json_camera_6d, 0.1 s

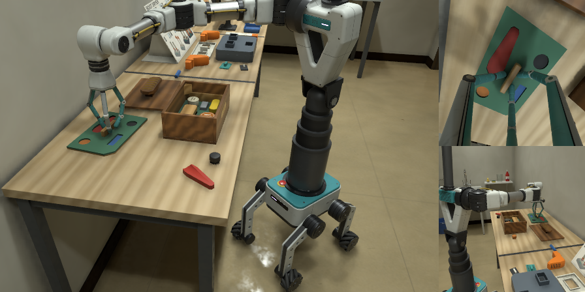R -366 -65 1181, -1 83 55, 96 17 -23, 28, tips 0 -22 201, 17 10 200, -17 10 199. Base. Camera 633, 2 -83 -55
{"arm": {"position": [-0.366, -0.065, 1.181], "rotation": [0.284, -0.526, 0.802, 0.959, 0.169, -0.230], "gripper": 0.028, "thumb": [0.000, -0.022, 0.201], "index": [0.017, 0.010, 0.200], "middle": [-0.017, 0.010, 0.199]}, "base": [0.000, 0.000, 0.000]}

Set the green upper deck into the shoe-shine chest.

{"arm": {"position": [-0.366, -0.065, 1.181], "rotation": [0.285, -0.526, 0.802, 0.959, 0.169, -0.230], "gripper": 0.005, "thumb": [0.000, -0.011, 0.200], "index": [0.013, 0.008, 0.200], "middle": [-0.013, 0.008, 0.199]}, "base": [0.000, 0.000, 0.000]}
